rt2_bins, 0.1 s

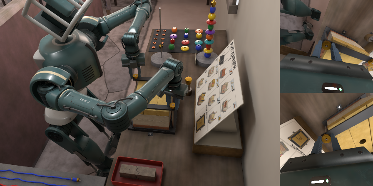R 500 -85 158, 0 0 -100, -95 32 0, 28. L 293 104 157, 1 -1 -100, 98 19 1, 29. Base. Camera 572 -861 955, -20 71 -68, 98 19 -9

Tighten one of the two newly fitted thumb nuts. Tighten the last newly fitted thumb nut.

0 128 128 128 128 128 86 213 128 128 128 129 128 86 214 128 128 128
